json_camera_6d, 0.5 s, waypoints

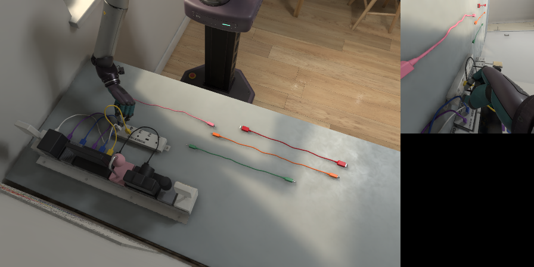R -309 -55 1097, -25 92 31, 93 32 -18, 0, tips 15 35 123, 16 58 123, 6 43 73, -10 40 65, -21 39 59. Base. Camera 1797, -1 -43 -90
{"arm": {"position": [-0.309, -0.055, 1.097], "rotation": [0.261, -0.245, 0.934, 0.931, 0.319, -0.176], "gripper": 0.000, "thumb": [0.015, 0.035, 0.123], "index": [0.016, 0.058, 0.123], "middle": [0.006, 0.043, 0.073], "ring": [-0.010, 0.040, 0.065], "little": [-0.021, 0.039, 0.059]}, "base": [0.000, 0.000, 0.000]}

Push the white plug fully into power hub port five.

{"arm": {"position": [-0.317, -0.033, 1.092], "rotation": [0.256, -0.242, 0.936, 0.931, 0.322, -0.171], "gripper": 0.006, "thumb": [0.015, 0.031, 0.124], "index": [0.015, 0.062, 0.125], "middle": [0.006, 0.043, 0.075], "ring": [-0.010, 0.040, 0.066], "little": [-0.021, 0.039, 0.059]}, "base": [0.000, 0.000, 0.000]}
